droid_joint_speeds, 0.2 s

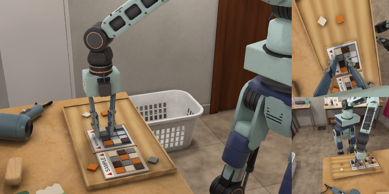R joints -3 63 -41 83 47 52 58, 559 -223 41, 0 0 -100, -94 34 0, 28. Torso joints 432. Base. Camera 1099 660 653, -55 -70 -44, -79 62 0

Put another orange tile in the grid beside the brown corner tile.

[-0.02, -0.09, -0.04, 0.03, -0.05, 0.05, 0.01, 0.80, 0.000, 0.000, 0.000, 0.00]
